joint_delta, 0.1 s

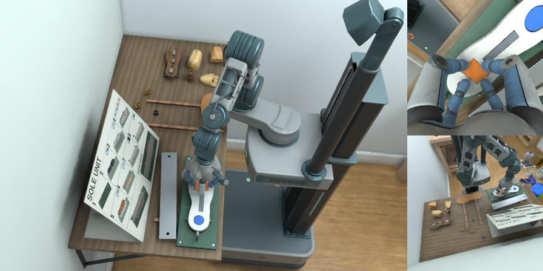R joints 20 -89 12 121 0 47 68, 333 247 50, 0 0 -100, 100 1 0, 40, tips 0 -30 158, 29 0 157, 0 29 157, -28 0 157. Torso joints 571. Base. Camera 364 986 1357, -1 -58 -81, -100 -7 7

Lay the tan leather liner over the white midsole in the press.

R500500500500500500500502t500499500i502500500m500501500r498500500
